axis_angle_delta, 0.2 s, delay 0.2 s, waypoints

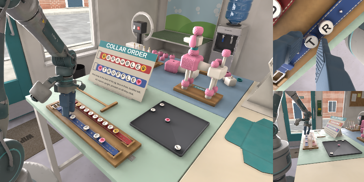R 345 215 860, -18 -10 -98, -85 -49 21, 28. Base. Camera 44 -446 1370, 66 56 -50, 66 -75 4

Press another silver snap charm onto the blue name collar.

position: 2.5 -6.1 2.7; rotation: 0.63 0.75 -0.19 0.7; gripper: 2.9
base: 0.0 -0.1 0.0
